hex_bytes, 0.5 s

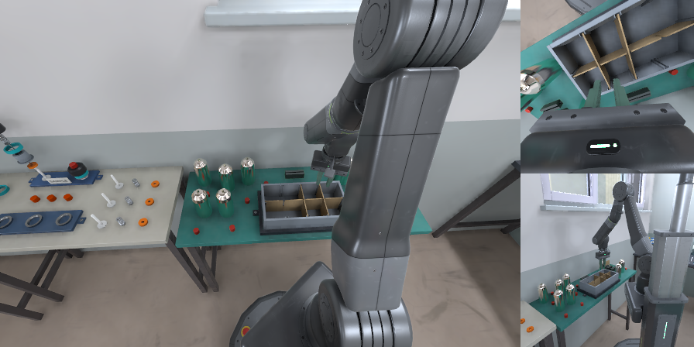R 217 599 484, 0 100 3, -96 -1 26, 22. Base. Camera 745, 0 75 66, 100 0 0

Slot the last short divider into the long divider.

45F53C73E7B1782C81CCA800800800
